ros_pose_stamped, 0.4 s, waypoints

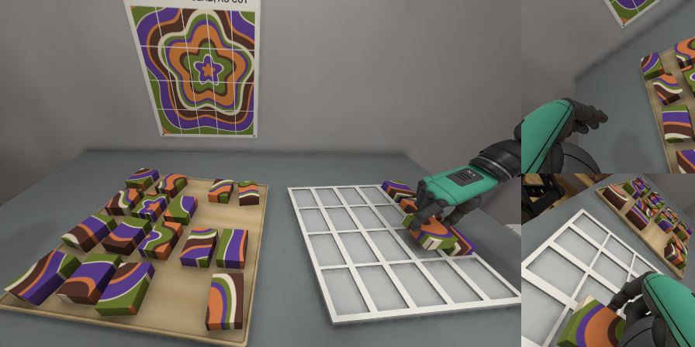R 392 -434 75, 0 0 -100, 8 100 0, 33, tips 15 13 124, 15 79 125, 6 45 63, -10 42 56, -22 42 51. L 444 385 226, 0 0 -100, -100 -1 0, 96, tips 15 12 123, 21 -106 124, 4 -106 125, -13 -107 122, -28 -104 102. Base. Head -10 23. Camera 180 -16 389, 81 -16 -56, -17 -98 3
right_pose: {position: {x: 0.3924, y: -0.4335, z: 0.0755}, orientation: {x: -0.042, y: -0.999, z: 0.001, w: 0.002}}
right_gripper: {position: 0.0334}
right_thumb: {thumb_x: 0.0152, thumb_y: 0.0135, thumb_z: 0.1241}
right_index: {index_x: 0.0151, index_y: 0.0792, index_z: 0.1253}
right_middle: {middle_x: 0.0062, middle_y: 0.0445, middle_z: 0.0630}
right_ring: {ring_x: -0.0104, ring_y: 0.0422, ring_z: 0.0562}
right_little: {little_x: -0.0220, little_y: 0.0419, little_z: 0.0510}
left_pose: {position: {x: 0.4435, y: 0.3851, z: 0.2256}, orientation: {x: 0.710, y: -0.704, z: 0.001, w: 0.001}}
left_gripper: {position: 0.0960}
left_thumb: {thumb_x: 0.0151, thumb_y: 0.0120, thumb_z: 0.1231}
left_index: {index_x: 0.0211, index_y: -0.1057, index_z: 0.1242}
left_middle: {middle_x: 0.0040, middle_y: -0.1062, middle_z: 0.1253}
left_ring: {ring_x: -0.0125, ring_y: -0.1069, ring_z: 0.1215}
left_little: {little_x: -0.0281, little_y: -0.1044, little_z: 0.1022}
base: {forward: 0.0000, left: 0.0000, turn_left: 0.000}
head: {pan: -0.174, tilt: 0.400}

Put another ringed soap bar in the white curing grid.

right_pose: {position: {x: 0.3919, y: -0.4332, z: 0.0473}, orientation: {x: -0.038, y: -0.999, z: 0.001, w: 0.002}}
right_gripper: {position: 0.0186}
right_thumb: {thumb_x: 0.0153, thumb_y: 0.0283, thumb_z: 0.1222}
right_index: {index_x: 0.0160, index_y: 0.0637, index_z: 0.1233}
right_middle: {middle_x: 0.0062, middle_y: 0.0446, middle_z: 0.0631}
right_ring: {ring_x: -0.0106, ring_y: 0.0424, ring_z: 0.0559}
right_little: {little_x: -0.0212, little_y: 0.0406, little_z: 0.0522}
left_pose: {position: {x: 0.4443, y: 0.3845, z: 0.2245}, orientation: {x: 0.707, y: -0.707, z: 0.000, w: 0.000}}
base: {forward: -0.0004, left: -0.0003, turn_left: 0.000}
